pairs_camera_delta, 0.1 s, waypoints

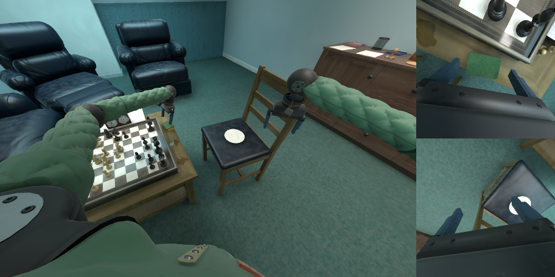R 320 -48 626, 0 70 71, -95 -22 22, 110. L -318 -149 1058, -26 81 52, -64 -55 53, 110. Camera 1211, 0 -70 -72

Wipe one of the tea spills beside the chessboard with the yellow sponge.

R: position x=-1 y=+0 z=+0 rotation rx=+0.1 ry=+0.0 rz=+0.1 | L: position x=+0 y=+0 z=+0 rotation rx=+0.0 ry=+0.0 rz=+0.0
